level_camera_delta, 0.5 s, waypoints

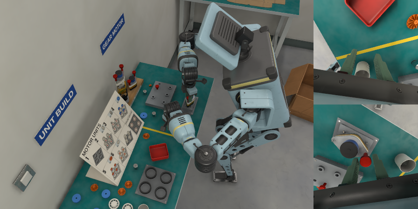R 140 1271 1023, 0 100 0, 34 0 -94, 32. L 35 1293 803, 0 100 0, -66 0 75, 40. Base. Camera 1395, -3 79 61, 100 4 0

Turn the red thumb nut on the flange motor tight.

R500499500499368499501 L500500500 B500500500
